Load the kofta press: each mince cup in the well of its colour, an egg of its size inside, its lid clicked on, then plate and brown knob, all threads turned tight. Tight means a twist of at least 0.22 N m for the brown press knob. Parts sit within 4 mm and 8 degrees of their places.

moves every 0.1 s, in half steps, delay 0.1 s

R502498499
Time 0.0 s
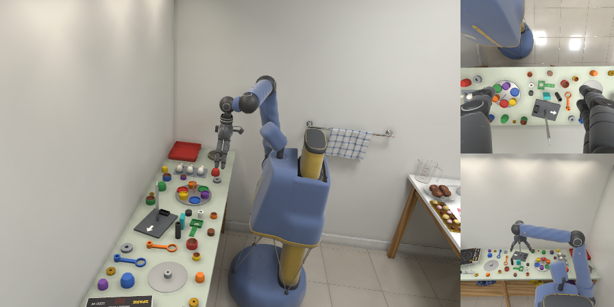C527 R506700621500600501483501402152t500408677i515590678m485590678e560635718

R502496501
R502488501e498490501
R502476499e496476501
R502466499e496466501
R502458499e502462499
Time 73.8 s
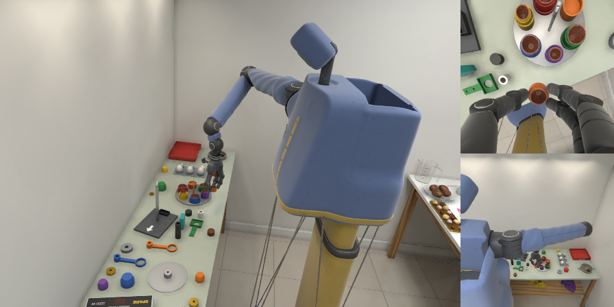C527 R496767658500600500554501584031t500473677i515526678m485527678e542628742

R451484590502480499500
R445484587501480502500e532484508
R440484583501480502500e516482505
R434486579503480501500e501488502
R432494571503482501500
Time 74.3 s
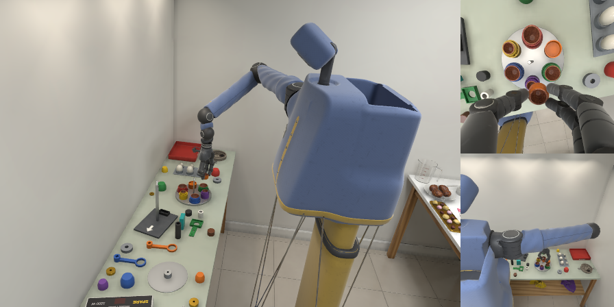C527 R481763684500600499536501593031t500473677i515526678m485527678e553623745

R432520563501484502500
R443550550501486502500
R463568532503490501500
R484568513503494501500
R496550502
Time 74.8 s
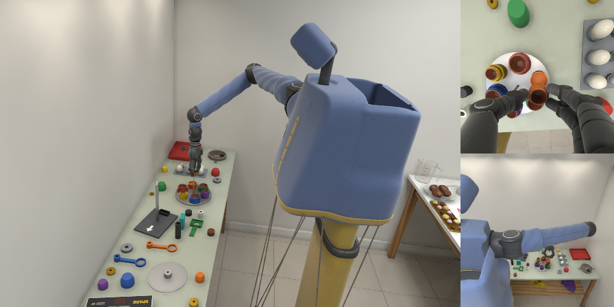C527 R465773700501600500522500597031t500473677i515526678m485527678e544625743

R501526497
R503508496
hold
hold
hold
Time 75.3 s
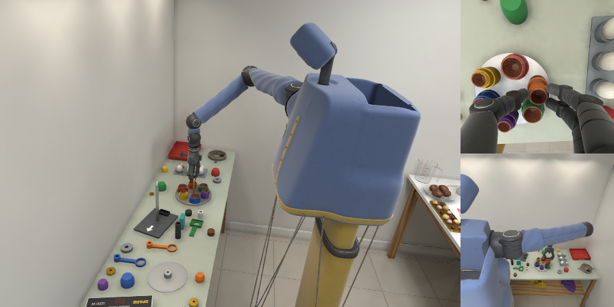C527 R464781701500600500521500598031t500473677i515526678m485527678e541628741

hold
R501518497
R500536496e476514490
R500528496e479512491
R501512497e491506496
Re497502499
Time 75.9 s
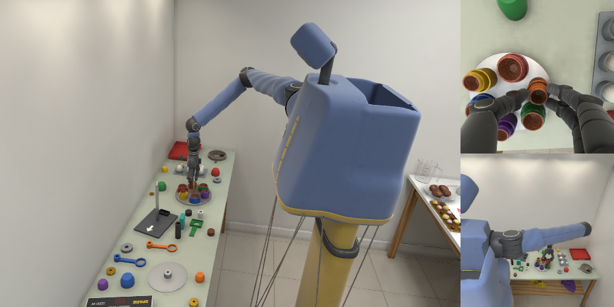C527 R464786701500600500521500598031t500473677i515526678m485527678e537630740

hold
hold
hold
Rt500505498i500497499m500496499
Rt500502500i500499500m500498500
Rt500499500i500501500m500501500
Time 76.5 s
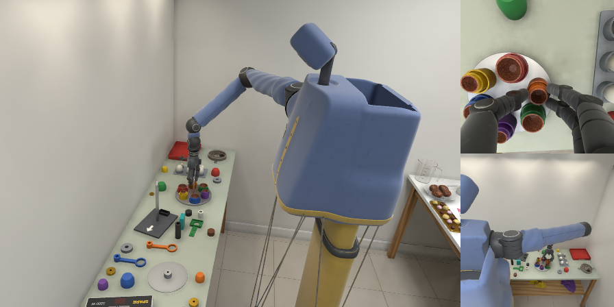C527 R464787701500600500521500598031t500473677i515527678m485527678e537630740

Rt500498500i500502500m500502500
Rt500497500i500504500m500503500
Rt500496500i500505500m500504500
Rt500496500i500503500
hold
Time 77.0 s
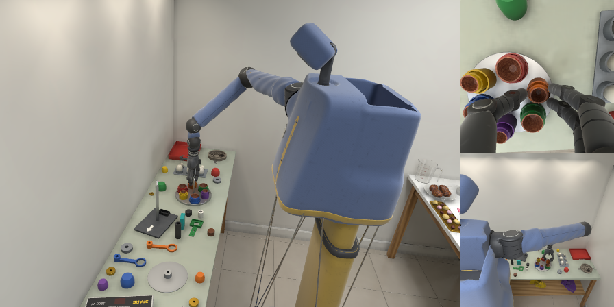C527 R464787701500600500521500598039t500469677i515530678m485530678e537630740

hold
hold
R502494499
R502476499
R504452503500504500500
R508434523500516496500
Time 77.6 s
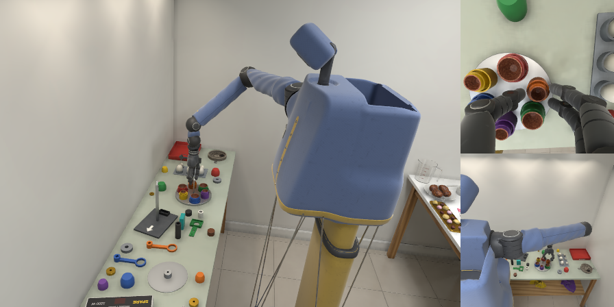C527 R464784701500600500522500598043t500466677i515532678m485532678e538629740

R513428548501528490500
R516440571501540486500
R516458587499550482500
R519480597497554479500e492496498
R518492600496554480500e484502495
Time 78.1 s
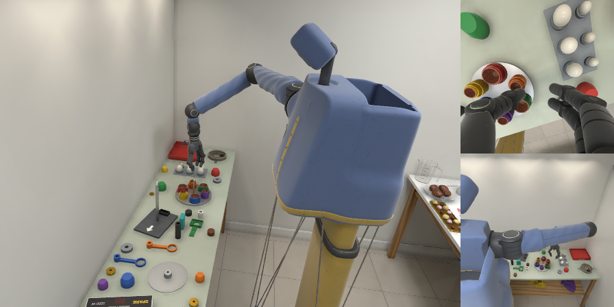C527 R467770719511599498553496584043t500466677i515532678m485532678e546625744

R518494600494554481500e483506493
R521498600494556481500e476512490
R520510599493554483500e465522487
R521524593492550486500e455530484
R518534579492542489500
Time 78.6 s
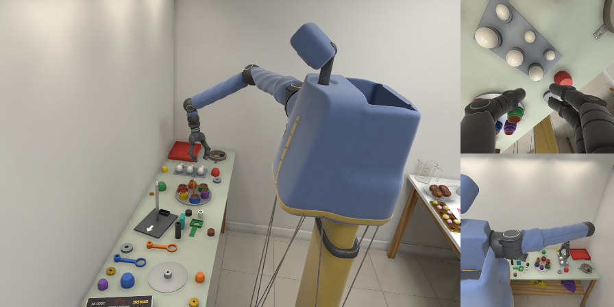C527 R473772747523595481587488547043t500466677i515532678m485532678e543626742

R512538560493532492500
R510528540497522495500
R506512519499512498500
R506502506
R504498500
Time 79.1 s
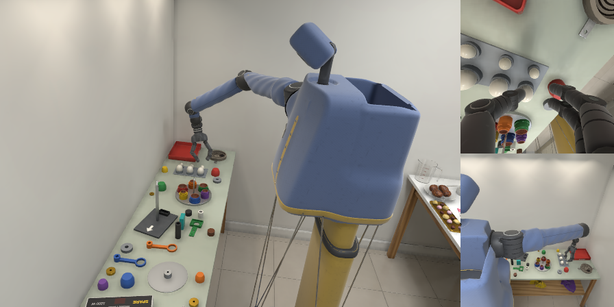C527 R475780759523593470595485526043t500466677i515532678m485532678e535634738

R504496498
hold
hold
hold
hold
hold
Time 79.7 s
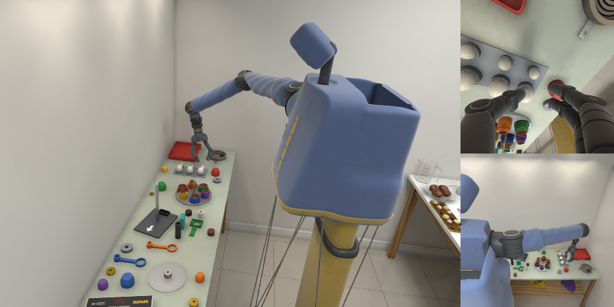C527 R475780759523593471595485527043t500466677i515532678m485532678e535634738

R504496495
hold
hold
hold
R502522499t500506500i500495500m500494500
R500548500501500497500
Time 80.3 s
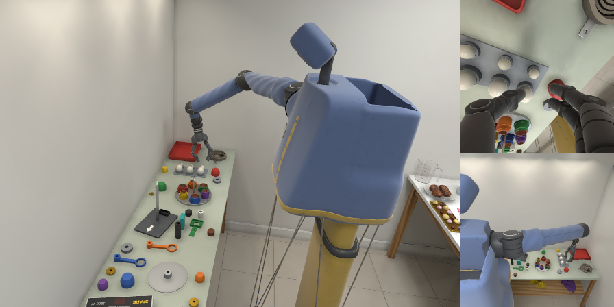C527 R475780759523593471595485527043t500467677i515532678m485532678e535634739

R501556497t500506500i500495500m500494500
R501548497t500503499m500497499
R504532498t500506498i500495499m500495499
R504512498t500501500i500499500m500499500
R505500497t500499500m500501500
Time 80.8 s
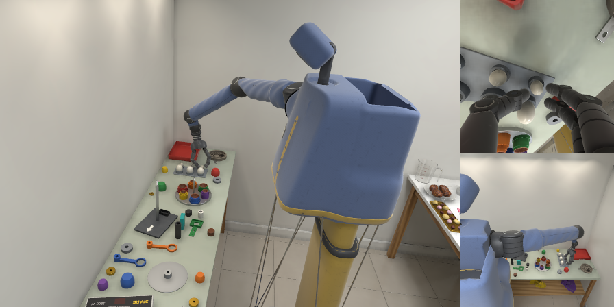C527 R475793759525592470595483527026t500476676i515525678m485524678e527643734

hold
hold
hold
hold
hold
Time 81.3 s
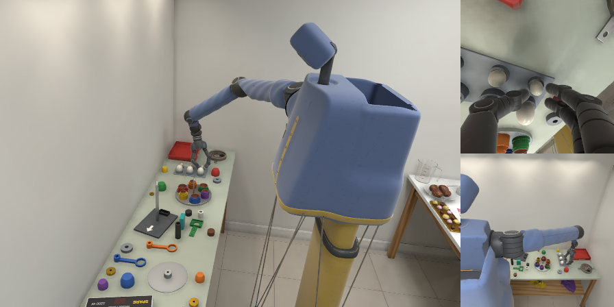C527 R475794759524592471595483527029t500474676i515525678m485525678e527643734

hold
Ri500499500
R501496497t500503499i500497499m500497499
Rt500499500i500499500m500500501
Rt500502500i500498500m500498500
Rt500505499i500496499m500496499
Rt500501501i500499500m500498500
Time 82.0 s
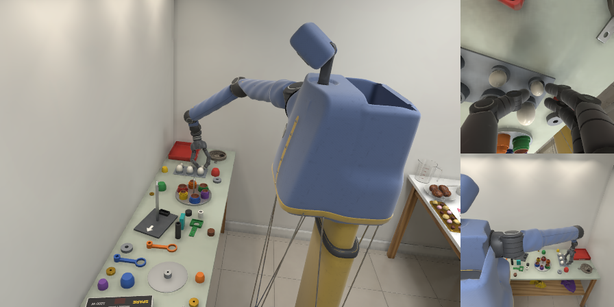C527 R475794759524592471595483527026t500475676i515523678m485524678e527643734

Rt500499500i500499500m500499500
Rt500500501i500498501m500499501
Rt500504500i500496500m500496500
Rt500504500i500496500m500496500
Rt500504500i500495500m500495500
Rt500499500i500499500m500501500
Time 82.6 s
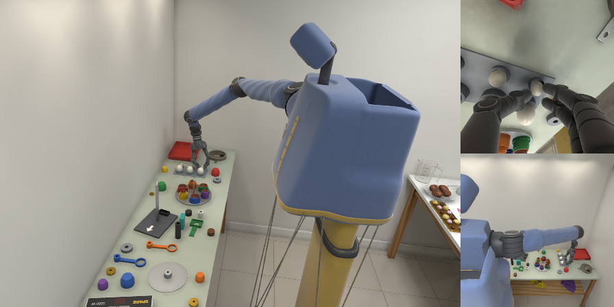C527 R475794759524593471595483527018t500479676i515519678m485519678e527643734

Rt500501500m500500499
Rt500502500i500498499m500499500
R503494496
R503484496
R503466496t500502499i500497499
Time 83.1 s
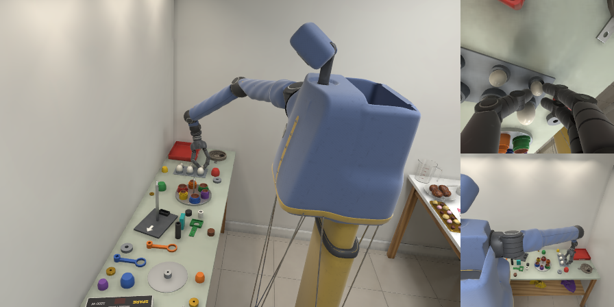C527 R475793759524593471595483527016t500479677i515519678m485517678e527643734

R503440494
R502418483500502500500
R498412460
R493414438
R488430420497502499500
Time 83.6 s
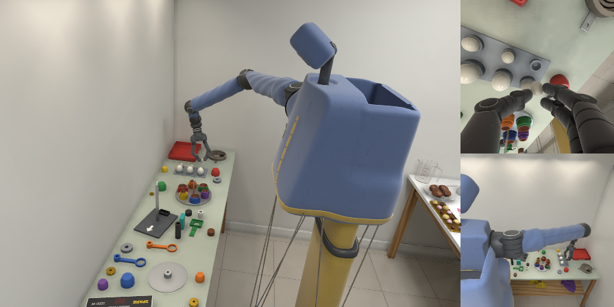C527 R474775753523593471595484526015t500480676i515518678m485517678e537633740

R483450407e506480503
R483474398
R481488390499502498500
R483494391
R483494391498502501500
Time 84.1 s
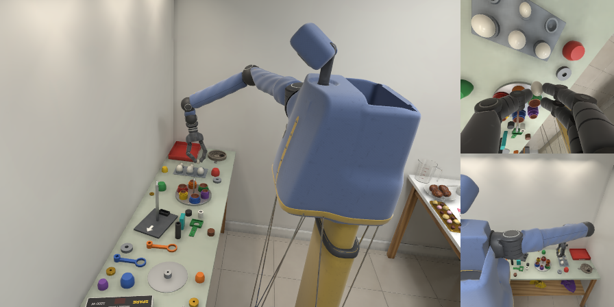C527 R469766727523593471596483524015t500480676i515518678m485517678e542627742

R482494392
R483500395498502501500e469508490
R486522421e467514486
R492542452498502501500e467522486
R499542478
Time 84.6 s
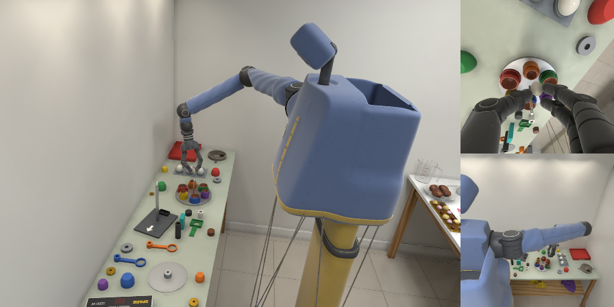C527 R464769702522593471596484523015t500480676i515518678m485517678e538628740

R502524495
R504510500
hold
hold
hold
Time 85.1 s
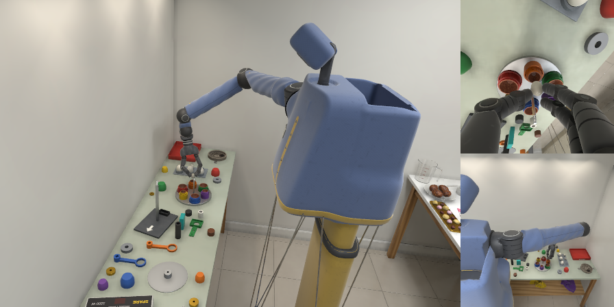C527 R464775700522593470596485523015t500480676i515518678m485517678e535631739

hold
hold
hold
R501520497501500497500
R498542496500500496500
R498538496500500496500
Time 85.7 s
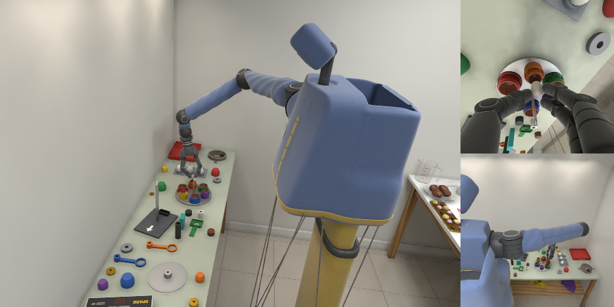C527 R464778700523592470596483523015t500480676i515518678m485517678e533632738

R502522499
R504510498
R504502500
R504500500
R502502499
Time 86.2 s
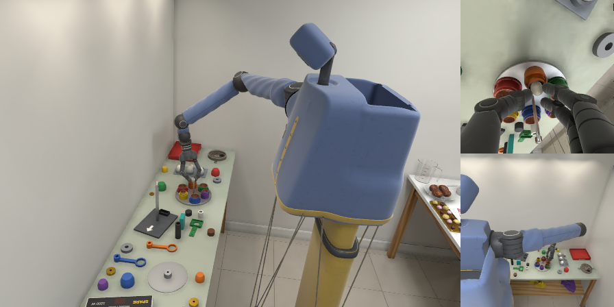C527 R464783700525592470596482523015t500480676i515518678m485517678e529636736

hold
R501500497
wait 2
Rt500501500i500498500
Ri500499500
Rt500499500i500501500m500501500
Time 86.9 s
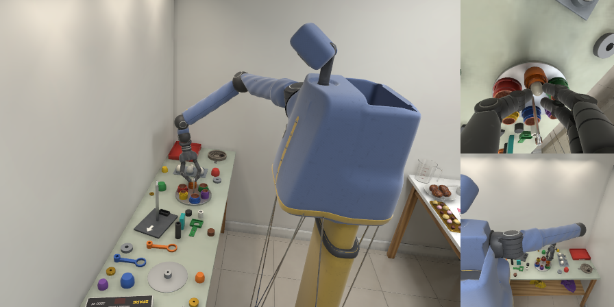C527 R463784700525592470596482522015t500480676i515518678m485517678e529636736

Rt500498500i500502500m500503500
Rt500496500i500504500m500504500
Rt500495500i500505500m500505500
Rt500494500i500507500m500506500
Rt500496500i500504500
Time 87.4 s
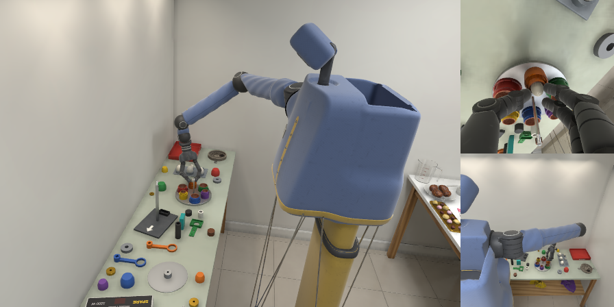C527 R463784700525592470596482522022t500476676i515522678m485521678e529636736

R502492499t500499500
R502474499
R502454504
R499440528
R494434556500496500500
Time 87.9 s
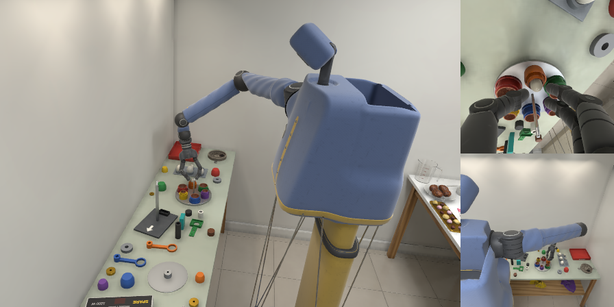C527 R463780701524592470596482522029t500473676i515525678m485525678e531634737

R493450579500496500500e498482501
R492472593500496500500e485488494
R491488601500494500500e473496488
R489494600500494500500
R490496602501494502500
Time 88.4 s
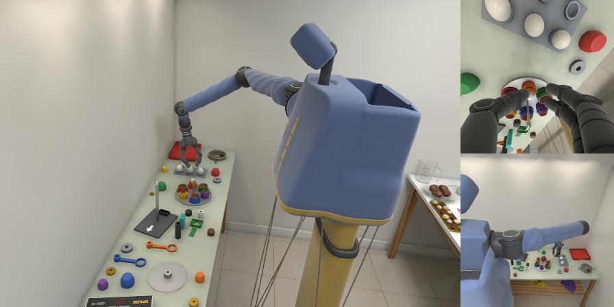C527 R461769723525592470595483526029t500473676i515525678m485525678e532629738

R491498601503494501500
R494510597503494501500
R494524592
R494536576503496501500
R494542560503496501500
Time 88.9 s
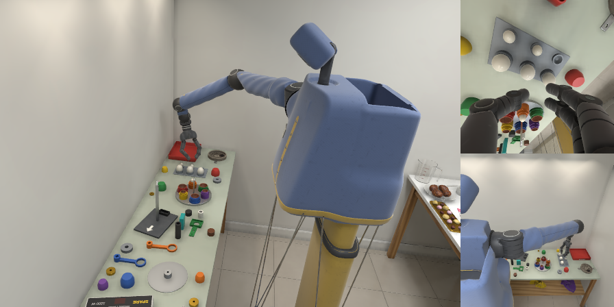C527 R458772751526592470594484530029t500473676i515525678m485525678e521633732

R497532536503496501500
R501516518
R503504505
hold
hold
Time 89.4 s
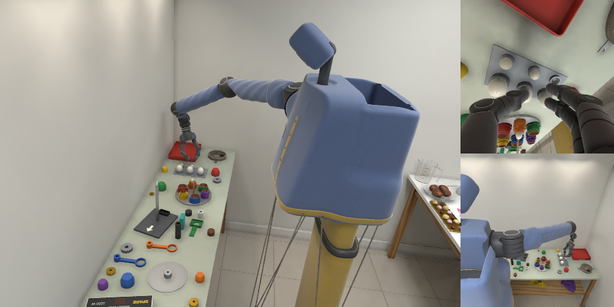C527 R456780761526592472593484533029t500473676i515525678m485525678e510642724

hold
hold
hold
hold
R509496495
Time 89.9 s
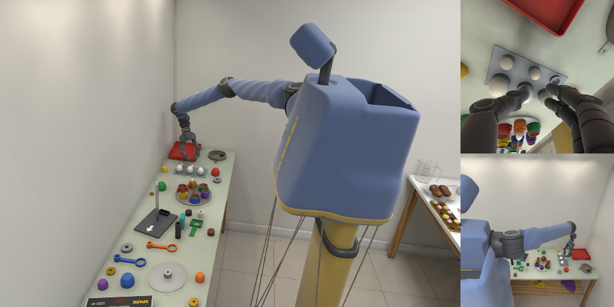C527 R456780761526592472593484533029t500473676i515525678m485525678e510642724

hold
hold
hold
R507520496501500502500
R509544495
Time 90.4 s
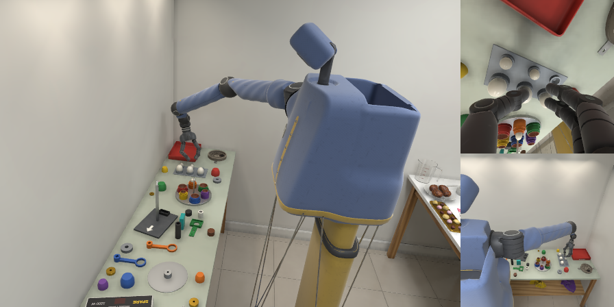C527 R457780761526592472593484533029t500473676i515525678m485525678e511642725

R509554495
R506548494
R505530497
R504512495
hold
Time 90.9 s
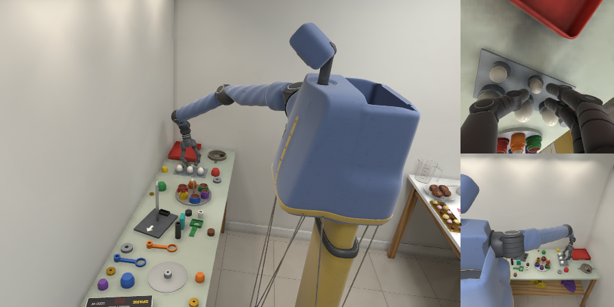C527 R457793761526592472593484533029t500473676i515525678m485525678e507652719

hold
hold
hold
hold
Rt500501500m500499500
R505496493i500499500
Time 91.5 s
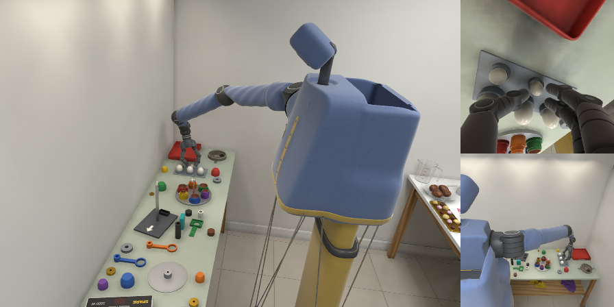C527 R457794761525593472593484533029t500474676i515525678m485525678e507653719

hold
Rt500501500m500499500
Rt500502500i500498500m500498500
Rt500501500i500499500m500499500
Rt500502500i500498500m500497500
Rt500504500i500496500m500495500
hold
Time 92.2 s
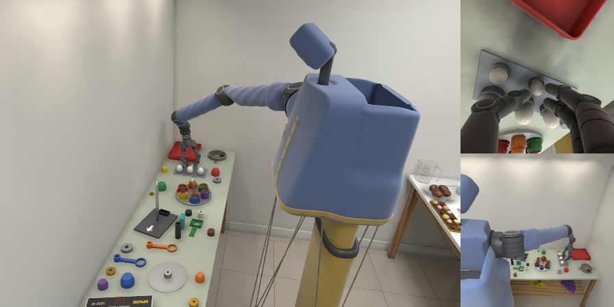C527 R457794761525593472593484533024t500476676i515523678m485522678e507653719

Rt500504500i500496500m500495500
Rt500504500i500496500m500496500
Rt500501500i500501500m500501500
Ri500499500m500500499
Ri500499499
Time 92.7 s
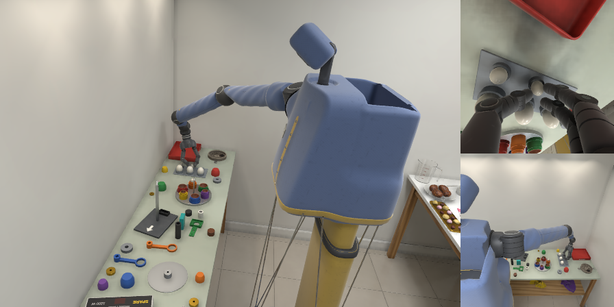C527 R457794761525593472593484533016t500480676i515520678m485517678e507653719

R506494494t500501500i500497499m500498500
R506482494
R506468494i500498500
R509444491t500502499
R512424484
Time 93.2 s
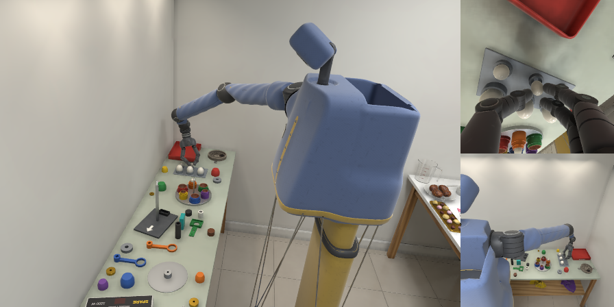C527 R457789761525593473593484533015t500480677i515519678m485516678e508649721

R517414465
R524418444
R527430428499498498500i500497499
R528446418t500501500e541464525
R529468407497498499500
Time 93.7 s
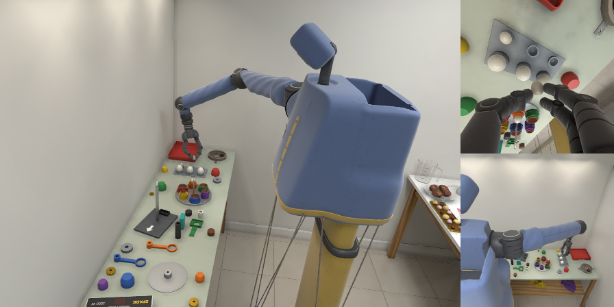C527 R461769748525593474593484533014t500481676i515519678m485516678e527631736

R532488400497498499500
R534498399
R534498399497498499500
R534496399497498499500
R534496399497498499500
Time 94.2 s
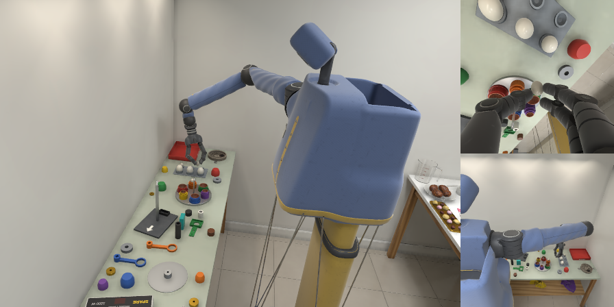C527 R470766721526593474592484535014t500481676i515519678m485516678e540626741

R533496398497498499500
R535498401499498498500e500498500
R535498401499498498500
R530496401497498499500
R533498402497498499500
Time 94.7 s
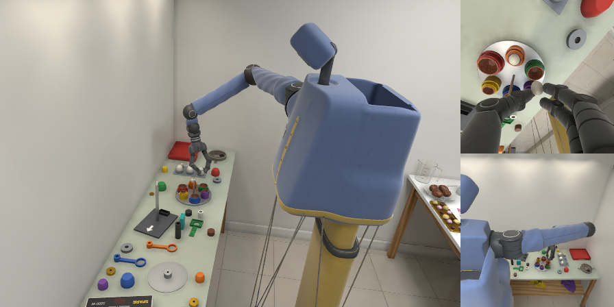C527 R479766694527593475591484537014t500481676i515519678m485516678e544626743

R532504405
R523526430500498500500
R515544457
R507542480
R503524496
